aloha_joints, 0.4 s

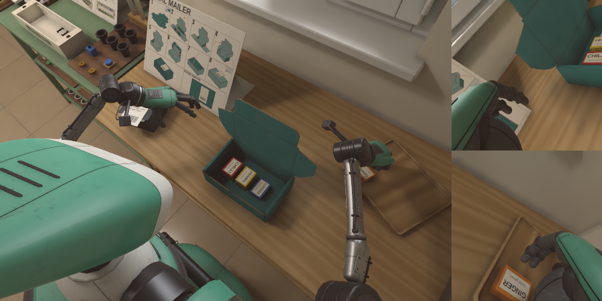R joints 65 34 -53 80 24 -78 55, 670 -237 50, 2 -9 -100, 94 -35 5, 55, tips 15 11 124, 24 81 125, 6 82 125, -10 40 66, -21 39 60. L joints -5 45 25 135 70 -75 -13, 420 275 127, 15 -10 -98, -81 56 -18, 96, tips 16 3 124, 21 -98 126, 0 -119 121, -12 -99 122, -28 -98 106. Torso joints 204. Base. Camera 142 -258 870, 33 39 -86, 65 -75 -9
[-0.083, 0.791, 0.438, 2.350, 1.222, -1.316, -0.232, 1.00, 0.016, 0.003, 0.124, 0.021, -0.098, 0.126, 0.000, -0.119, 0.121, -0.012, -0.099, 0.122, -0.028, -0.098, 0.106, 1.133, 0.587, -0.932, 1.398, 0.416, -1.366, 0.958, 0.58, 0.015, 0.011, 0.124, 0.024, 0.081, 0.125, 0.006, 0.082, 0.125, -0.010, 0.040, 0.066, -0.021, 0.039, 0.060, 0.204, 0.000, 0.000, 0.000]

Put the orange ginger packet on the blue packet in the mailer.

[-0.083, 0.792, 0.438, 2.350, 1.222, -1.316, -0.232, 1.00, 0.016, 0.003, 0.124, 0.021, -0.097, 0.127, 0.001, -0.118, 0.121, -0.012, -0.099, 0.122, -0.028, -0.099, 0.105, 1.092, 0.575, -0.944, 1.366, 0.382, -1.310, 0.980, 0.51, 0.015, 0.017, 0.124, 0.024, 0.077, 0.125, 0.006, 0.078, 0.125, -0.011, 0.040, 0.066, -0.021, 0.040, 0.059, 0.204, 0.000, 0.000, 0.000]
